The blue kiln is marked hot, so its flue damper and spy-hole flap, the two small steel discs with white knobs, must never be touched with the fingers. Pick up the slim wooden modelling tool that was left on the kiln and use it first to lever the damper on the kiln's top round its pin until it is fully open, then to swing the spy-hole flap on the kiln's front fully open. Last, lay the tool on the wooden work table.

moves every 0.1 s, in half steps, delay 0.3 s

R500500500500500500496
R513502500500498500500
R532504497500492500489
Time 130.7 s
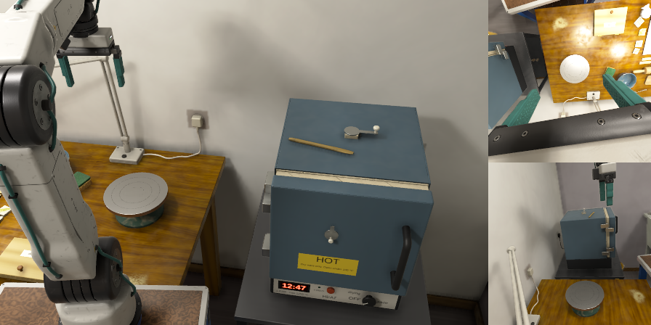C538 R410633499500600500400500504110

R558508494502486501500
R581512495502482501491
R596514493502478501500
R604516493502476501492
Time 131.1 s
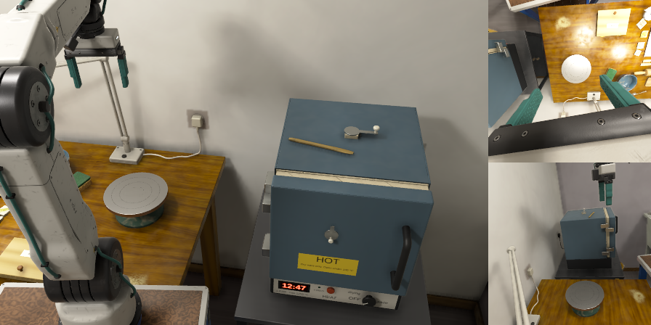C538 R415633498500600500400500499099

R607516492502476501500
R607518492502476501492
R607516490502474499500
R609516493502474499492
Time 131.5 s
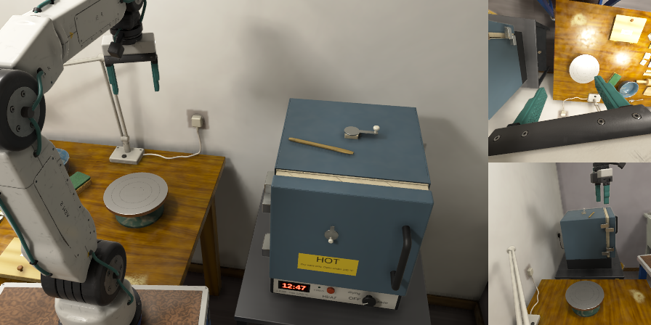C538 R437637497498600502402498483084

R609516493502476499500
R607518492501476498492
R607518492500474500500
R609516493502474501492
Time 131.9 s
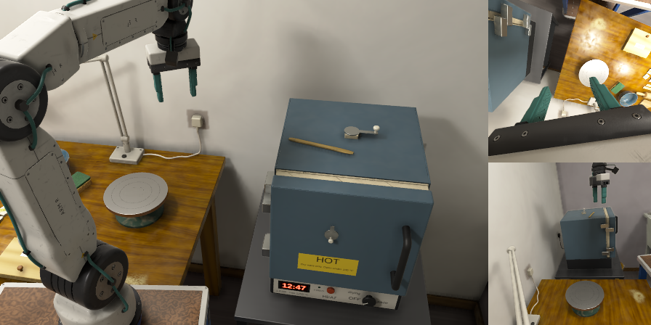C538 R460640495497600503407498464068

R609516493502476499500
R609516493502476499492
R609518493502474501500
R607518492502474501496
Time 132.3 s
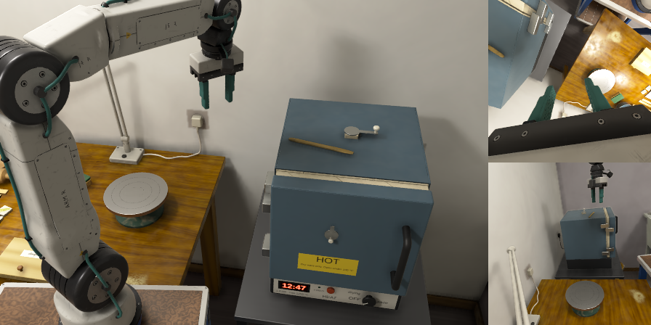C538 R484644493495600504415498447052

R609518493500476500500
R607516492501476498500
R607518492502476499500
R607516492502476501500
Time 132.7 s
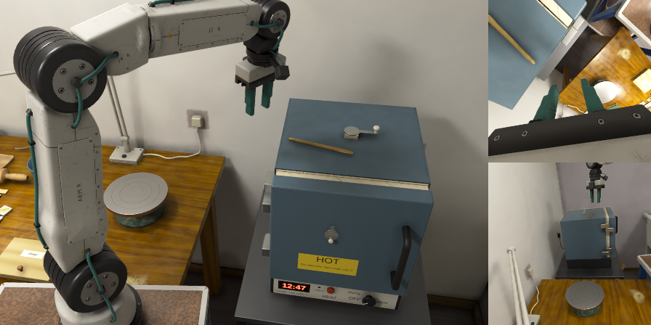C538 R508648491493600504427498432040

R609516493502474501500
R605516491502474501500
R600516492502478501500
R592516494502480499500
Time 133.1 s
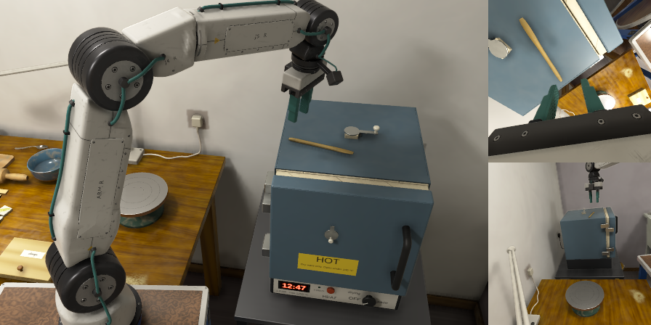C538 R532651489492600504441499419040

R573512494502484499500
R549508496500488500500
R525504499
R509500498
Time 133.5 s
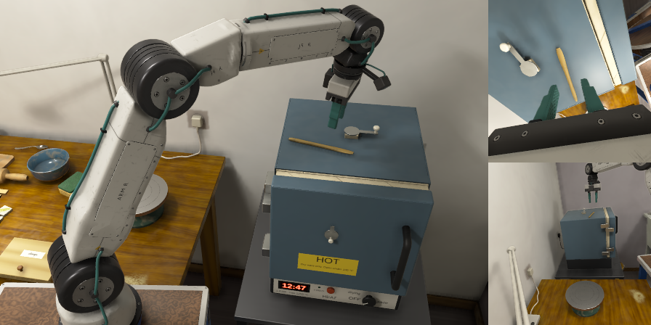C538 R553655488491599505456500410040

hold
R500500500
hold
R491506503
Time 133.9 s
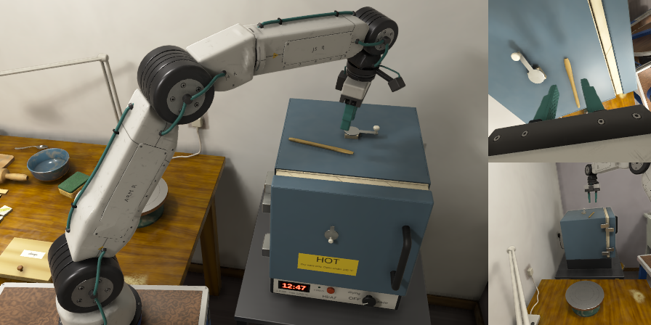C538 R558655487490599504460500409040

R476514510
R461526518500498500500
R448538522
R452548521
R469556514
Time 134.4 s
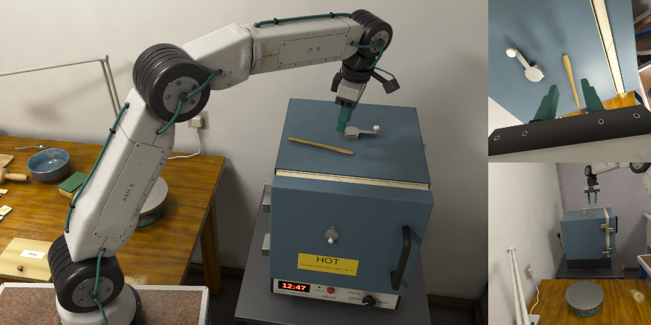C538 R554658489490599504460500408040

R486554506
R496542501
R500532500
R500526500
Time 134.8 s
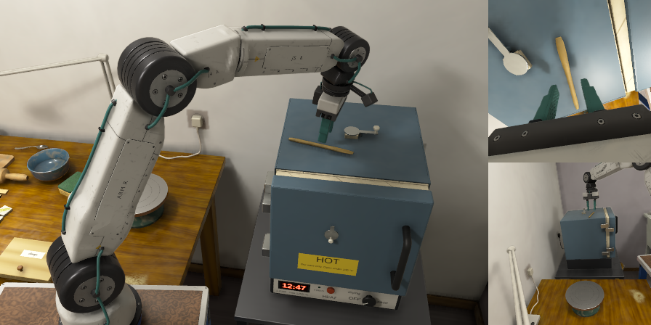C538 R546669492490599504460500408040

R500514500
hold
hold
R500500500500500500460
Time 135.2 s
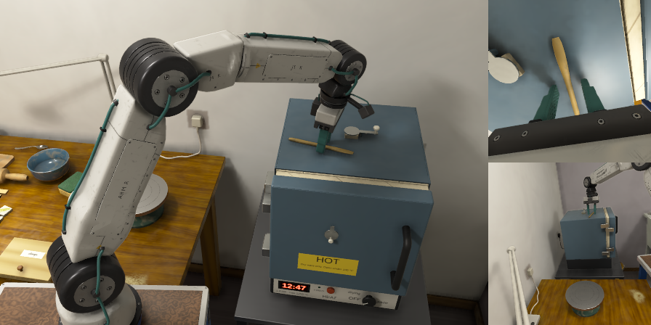C538 R546676493490599504460500408040

hold
hold
hold
hold
hold
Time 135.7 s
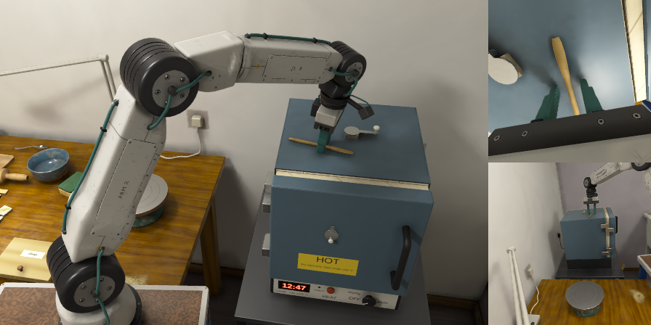C538 R546676493490599504460500408020

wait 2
R500484500503502497500
R506468502504504495500
R526456504505506491500
R550454507506508487500
R575464508508508488500
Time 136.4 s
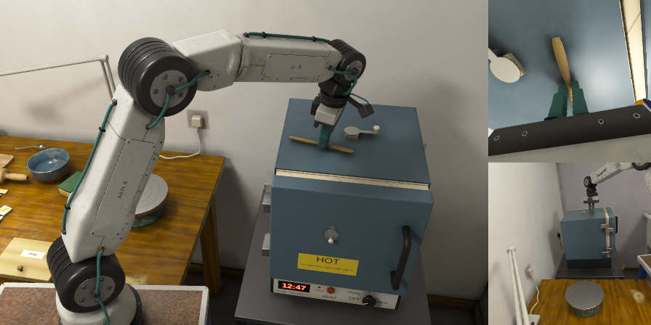C538 R546674493492600505459501409010

R594480513508508488500
R602488514506508487500
R602484514506508487500
R602486514508508488500
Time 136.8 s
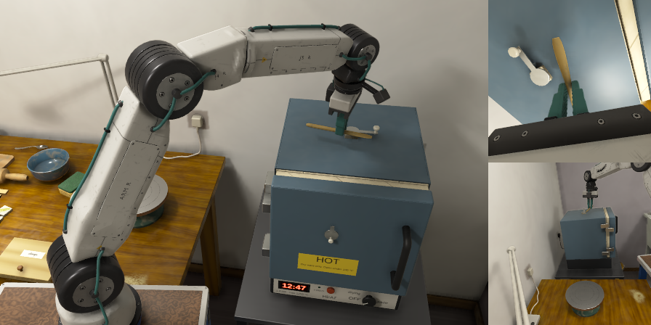C538 R559666494500599510455509411010

R600486513506508487500
R591486510505508489500
R578490511505506491500
R558492507504504493500
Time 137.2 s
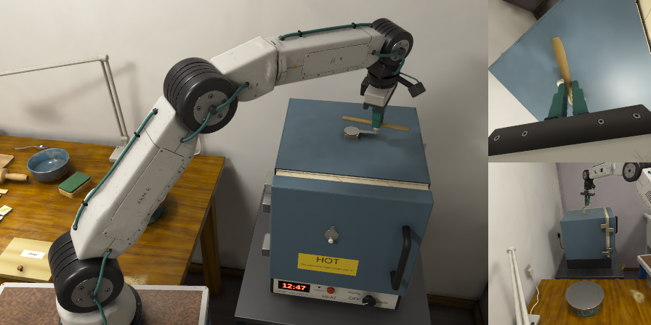C538 R582662497510598515451518415010

R536496504504502495500
R516496501
hold
hold
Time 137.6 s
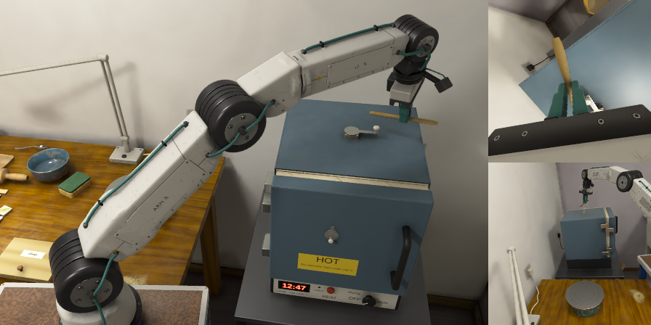C538 R597660499516597517448523418010

hold
R500516500
R497534495
R491534487500502500500
R486524477500504500500
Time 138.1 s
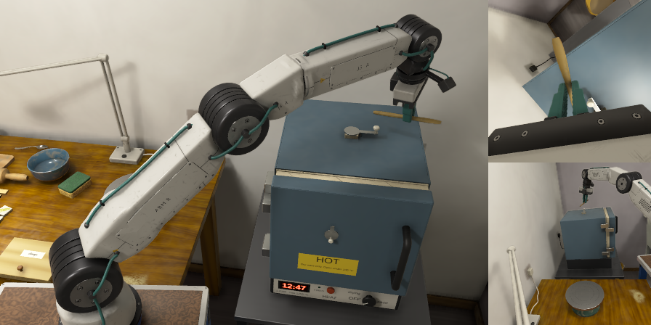C538 R598660499517597518448524418010

R486512471500512500500
R489504466500522500500
R487498461498528499500
R481498459498532499500
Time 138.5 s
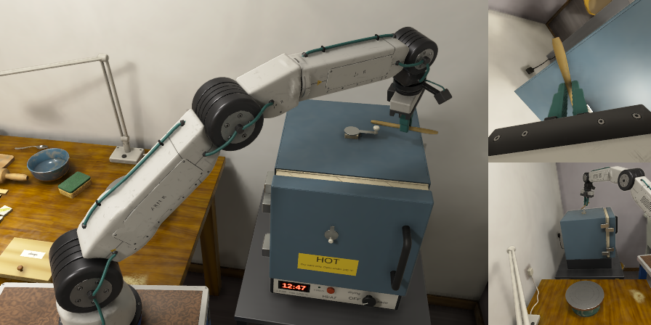C538 R597667497518597517447524419010

R473498463500532500500
R470500466500532500500
R467500471499532502500
R465500477499530502500
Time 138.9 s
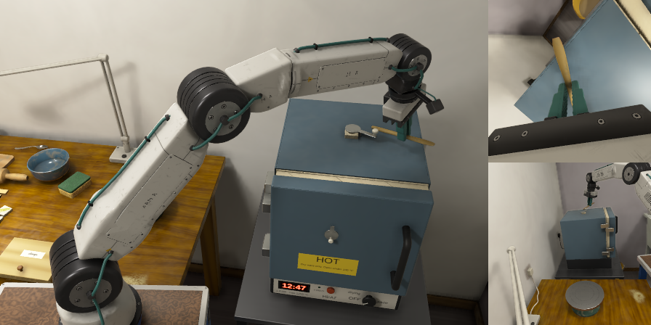C538 R594667488521597513432524431010

R471500485500524500500
R478498491500516500500
R483500495499510502500
R485500495499506502500
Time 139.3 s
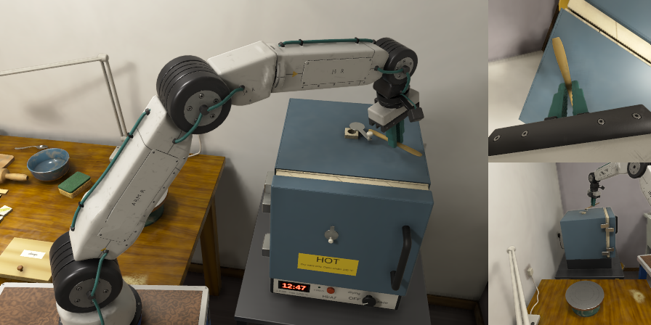C538 R587667482523597508417524450010

hold
R496498499
hold
hold
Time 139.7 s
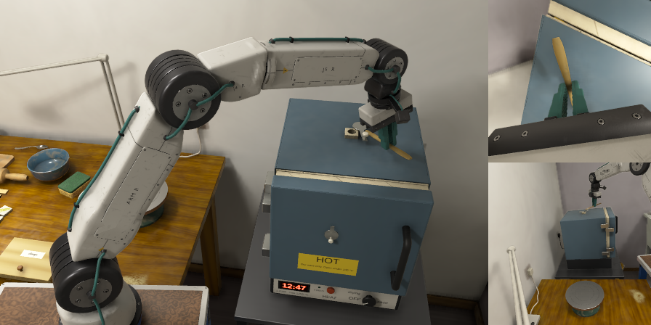C538 R583667480524597506412524458010

R507488483
R512480466499498502500
R503480440501506502500
R485486423501514504500
R468490409500520506500
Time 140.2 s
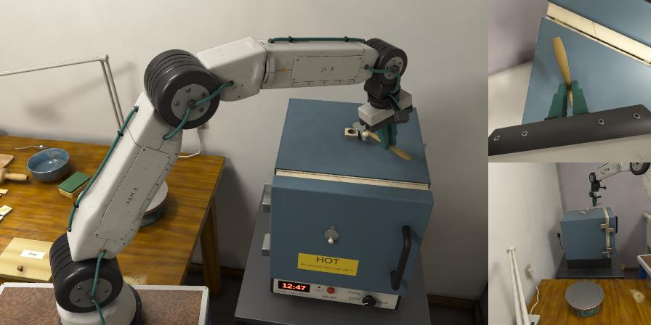C538 R583667479524597505412524458010

R457500406502522509500
R451500404502524509500
R451502404500524508500
R451500404500522508500
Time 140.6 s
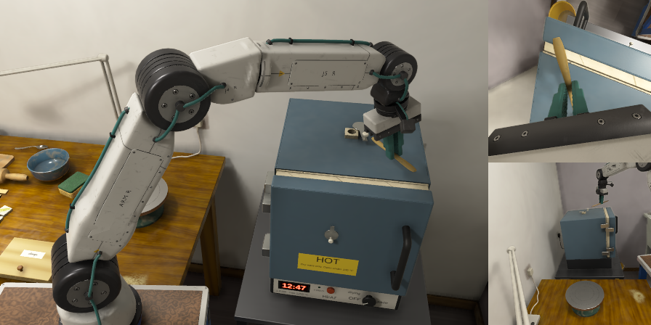C538 R580664463521598504408521467010

R451502404501522511500
R451508406501526511500
R451520411501528511500
R450542421501530511500
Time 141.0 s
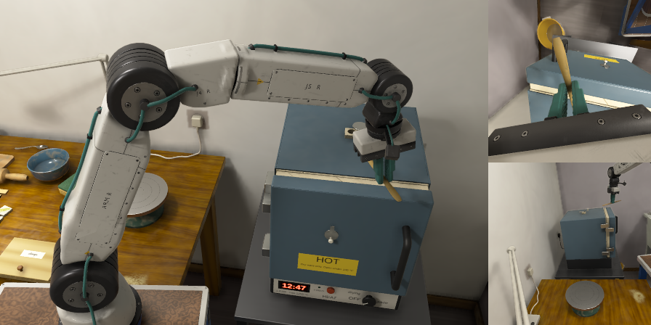C538 R570664442516599502403516484010

R454562436502530513500
R466574461503528511500
R476574482502524509500
R484558497500516506500
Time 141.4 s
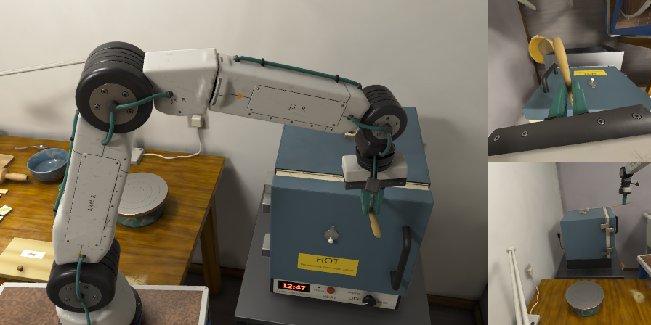C538 R558669422508600501400508505010

R491538502499510504500
R497518503
hold
R500500500
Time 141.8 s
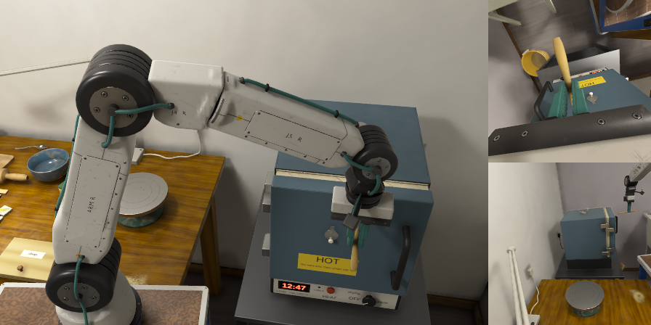C538 R552684417501600502403501523010

hold
R500502500
R496518505
R492538512
R490558520
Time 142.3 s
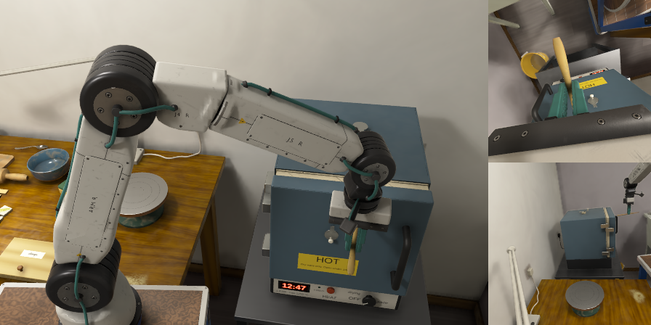C538 R552687417501600501403500525010

R489572524
R489578524
R485574523
R477556522
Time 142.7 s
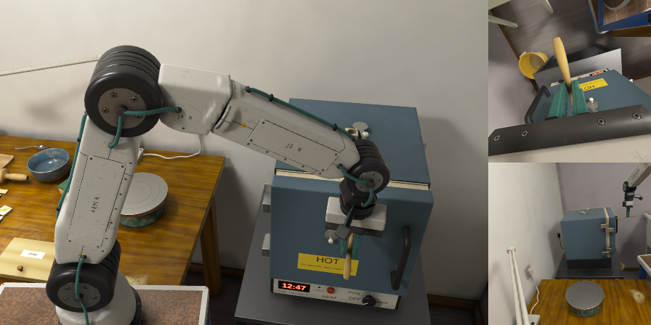C538 R551694420501600501403500525010

R469530520
R467512513
R469502507
R469496505
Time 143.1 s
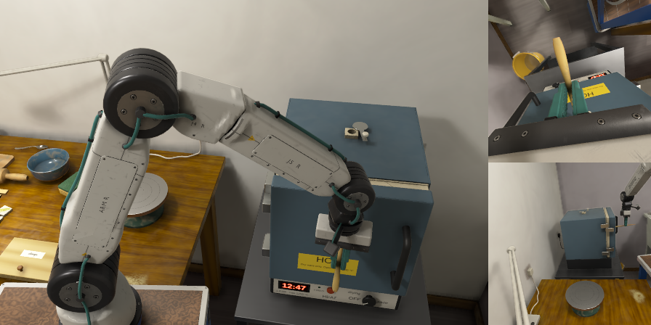C538 R547710425500600501403500525010

R469490505
R472484504
R475480505
R480476504
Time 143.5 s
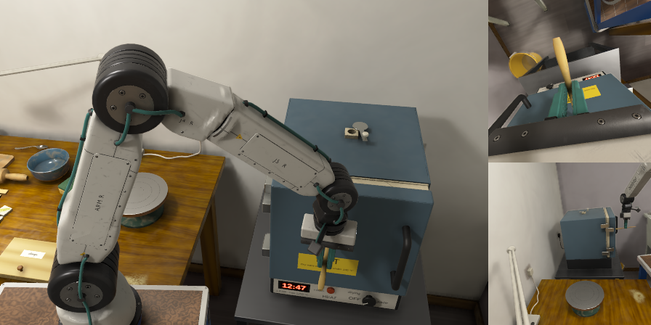C538 R540711427501600501403500525010

R485472502
R491474502
R498482501
R502490501
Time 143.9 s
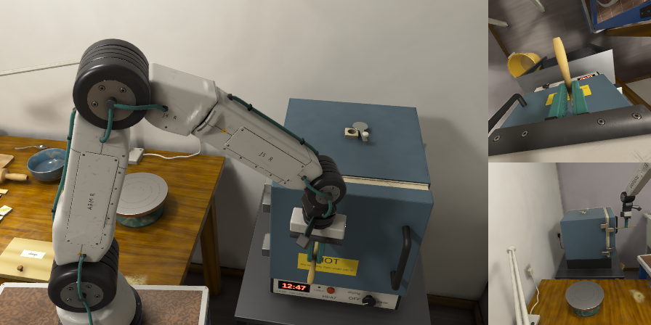C538 R535707428501600501403500525010

R502494501502500501500
hold
hold
R492500483
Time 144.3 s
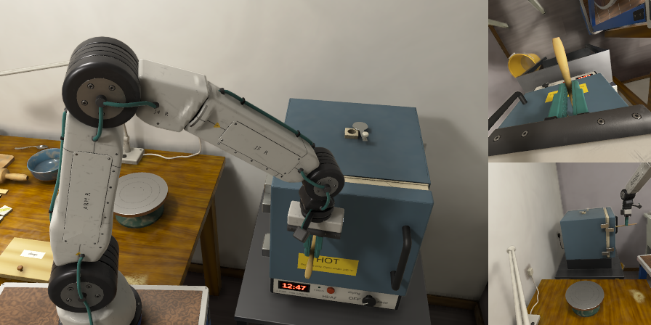C538 R533703428500600501403500524010

R479502467
R448498472502498499500
R415494490
R397490503500496500500
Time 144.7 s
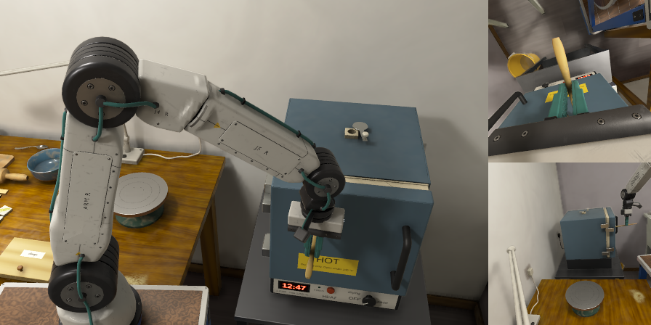C538 R533703427500600501403500524010

R394490512502494501500
R397488524504494501500
R399488537502494501500
R409492554502494501500
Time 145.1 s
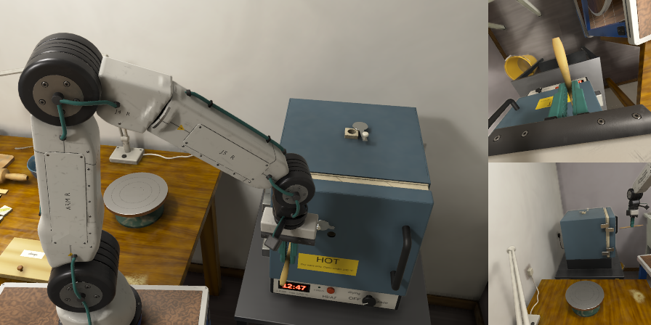C538 R517702424501600503403501523010

R417496569504494501500
R429506579503494503500
R438514588
R449520595504496501500
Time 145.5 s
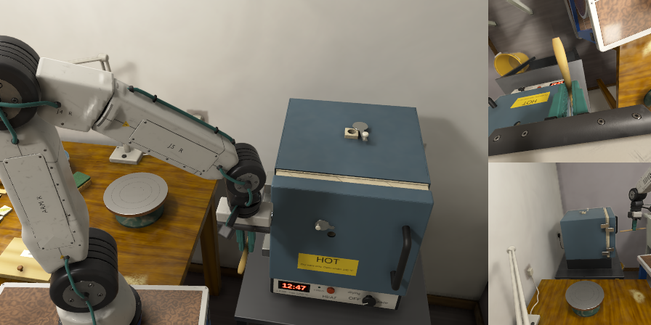C538 R495700432502600504402501518010

R456524600504494501500
R462530601504496501500
R464532600504496501500
R466532600504496501500
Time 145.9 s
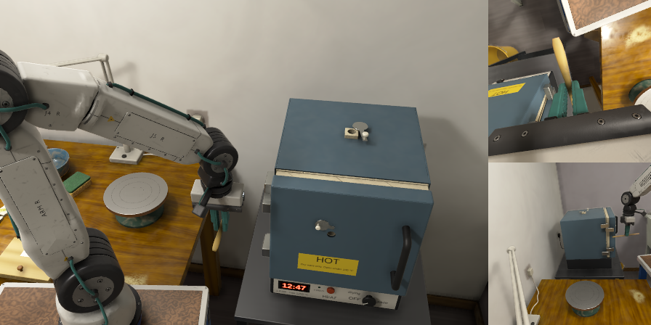C538 R481703451501600506401500515010

R468534601502496501500
R467534603502496501500
R467532603504496501500
R465534602504496501500
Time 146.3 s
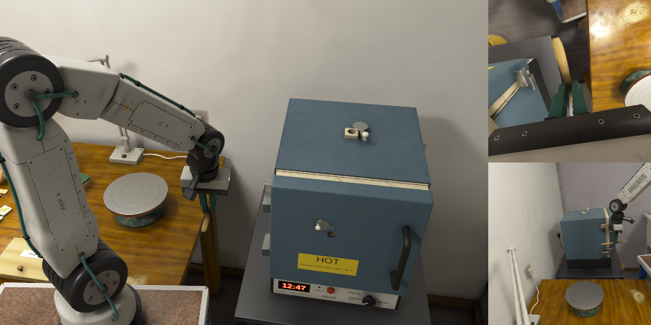C538 R472709472501600507401500511010

R465534602504496501500
R467534603504496499500
R468536601502496499500
R467544599502496501500
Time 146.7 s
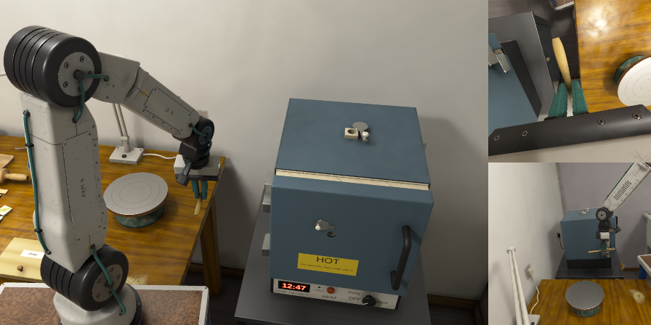C538 R465717494501600508400500508010

R470554593
R472564588502498501500
R474572580
R478576567
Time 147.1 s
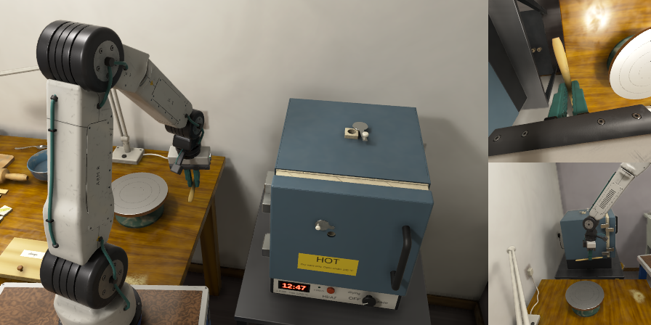C538 R457725516501600510400500505010

R482572553
R489554536
R493536523
R497518510
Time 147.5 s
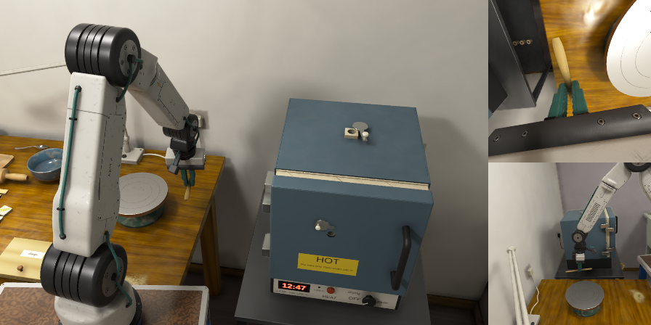C538 R452740532501600510400500504010

hold
hold
R500516500
R500534500
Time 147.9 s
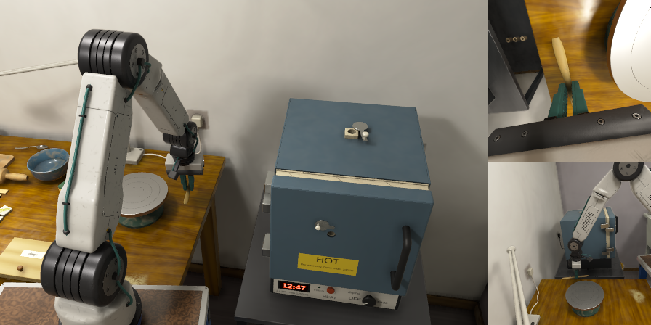C538 R450749538500599510400500504010

R500546500
R500548500
R500540500
R500528500
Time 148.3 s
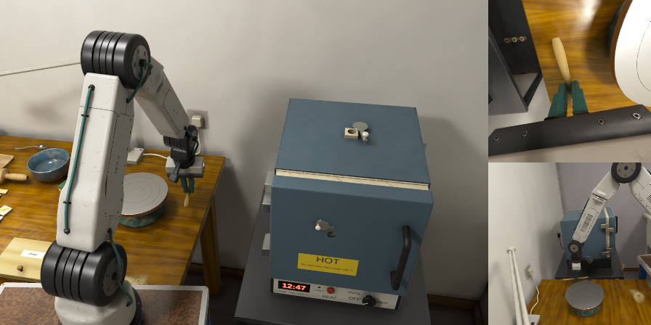C538 R450752538500599510400500504010

R500520500
R501516498
R500508500
hold
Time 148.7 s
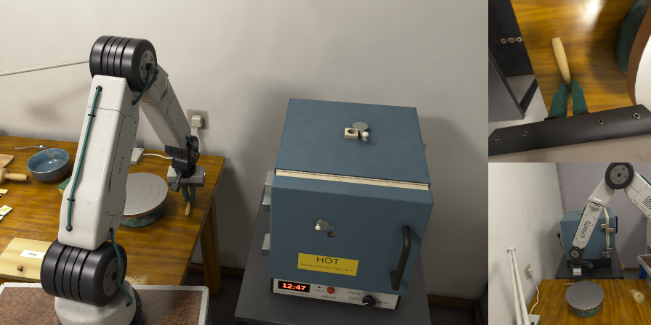C538 R450761538500599510400500504010

hold
R501500498500498500516
hold
R500500500500500500500
hold
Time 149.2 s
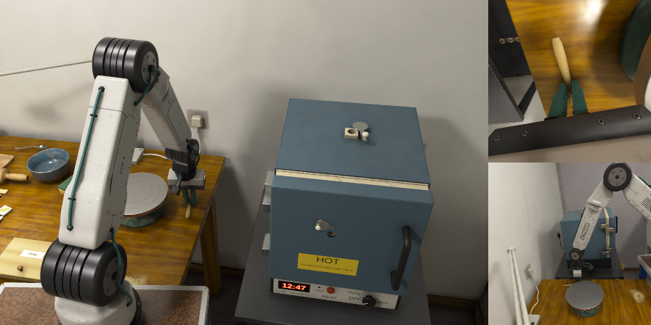C538 R450763538500599511400500504010

hold
hold
R500496500500500500514
R500480500
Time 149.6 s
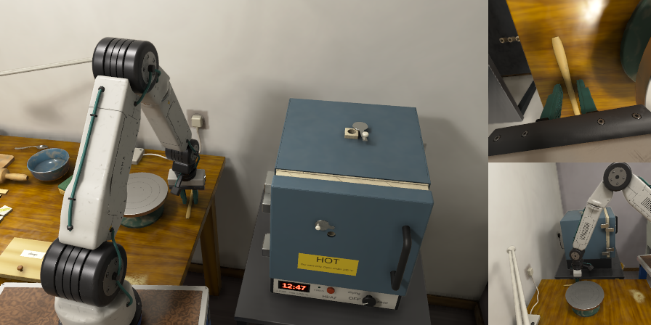C538 R450763538500599511400500504026

R500460500500500500514
R500436500
R500420500500500500511
R499414498
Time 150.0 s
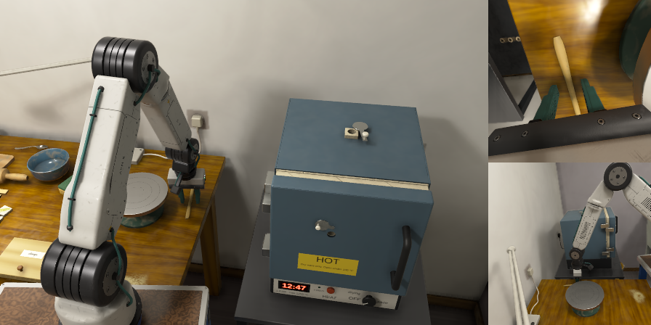C538 R450762538500599511400500504040

R498422499500500500505
R500440500
R502462501
R500482500
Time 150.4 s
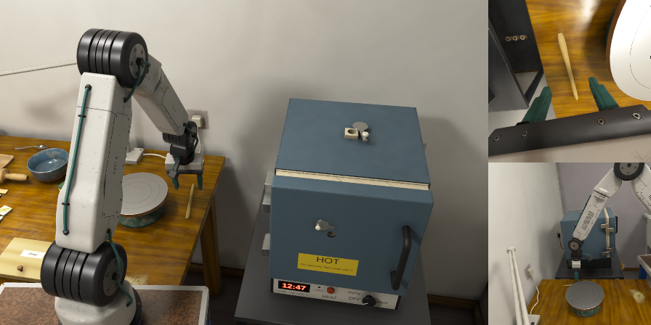C538 R450745538501599511400500504065

hold
R500500500
hold
hold
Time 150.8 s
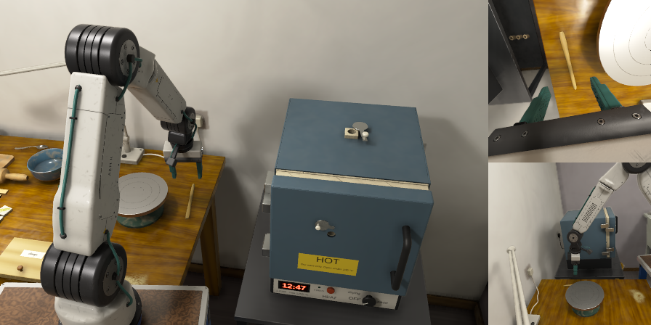C538 R450736538501599511400500504070

hold
hold
hold
hold
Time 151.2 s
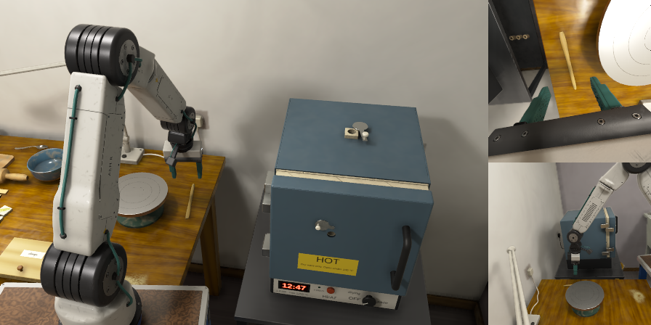C538 R450736538501599511400500504070

hold
hold
hold
hold
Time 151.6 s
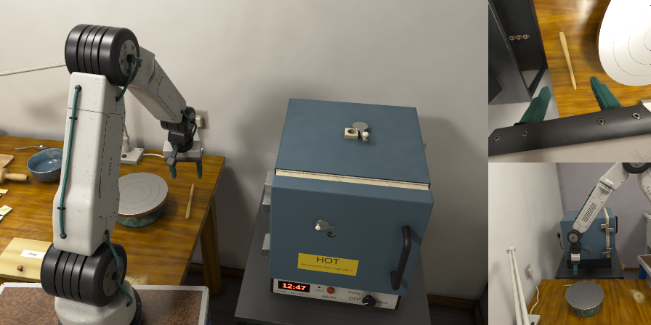C538 R450736538501599511400500504070

done
